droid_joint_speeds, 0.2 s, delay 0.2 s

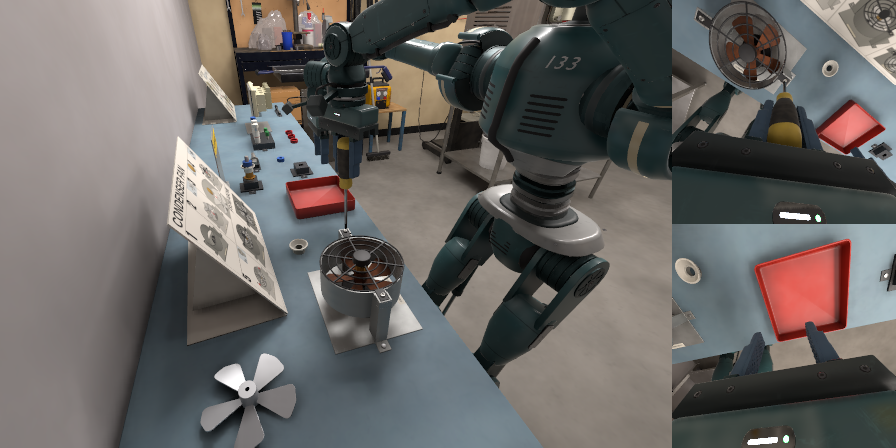R joints 116 68 -123 111 -84 79 40, 411 -343 182, -1 -1 -100, -2 -100 1, 58. L joints 125 -4 -122 80 -46 70 87, 440 -58 263, -1 2 -100, 38 -93 -2, 30. Torso joints 444. Base. Camera 637 464 508, -26 -79 -56, -95 32 0

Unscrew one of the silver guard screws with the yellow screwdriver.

[0.00, 0.00, 0.00, -0.01, 0.00, 0.00, 0.00, 0.47, -0.28, 0.12, 0.35, -0.03, -0.37, 0.25, -2.01, 1.00, 0.000, 0.000, 0.000, 0.00]
